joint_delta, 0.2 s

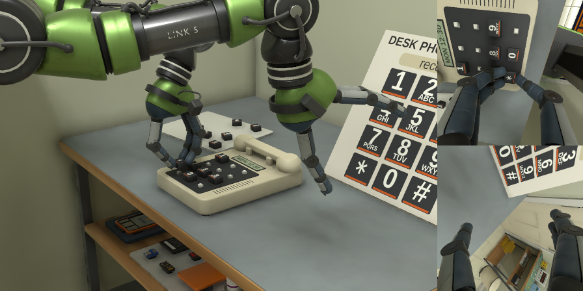R joints 10 -6 104 0 -91 0, 534 -300 1011, 72 -12 -68, 67 -12 73, 126, tips 0 -75 146, 12 74 147, -12 74 147. L joints -28 2 83 23 -111 43, 374 24 907, 9 1 -100, -98 -20 -9, 14, tips 0 16 145, 12 -16 146, -12 -16 147. Torso joints 838. Base. Camera 23 -1002 1339, 36 86 -35, 92 -40 -3

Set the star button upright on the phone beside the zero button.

Rt500500500i500500500m500500500 L492483508487536502486t500492497i500507497m500508497 B500500500
